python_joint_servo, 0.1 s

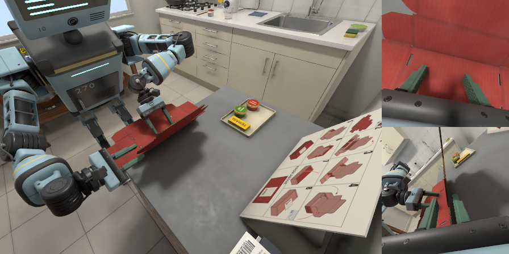R joints 102 19 -46 45 127 -83 -52, 667 -78 100, -10 98 -19, 88 0 -47, 30. L joints 130 30 -104 120 47 -80 98, 552 96 18, 66 1 -75, 1 -100 0, 75. Torso joints 302. Base. Camera 1047 -163 532, -55 46 -70, 68 73 -5
right.servo_j([1.772, 0.327, -0.803, 0.786, 2.221, -1.440, -0.904])
right.gripper.move(0.030)
left.servo_j([2.264, 0.524, -1.823, 2.090, 0.817, -1.404, 1.712])
left.gripper.move(0.075)
torso.move(0.302)
base.move(0.000, 0.000, 0.000)

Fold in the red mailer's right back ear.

right.servo_j([1.766, 0.389, -0.832, 0.800, 2.202, -1.424, -0.812])
left.servo_j([2.245, 0.516, -1.837, 2.063, 0.818, -1.391, 1.710])
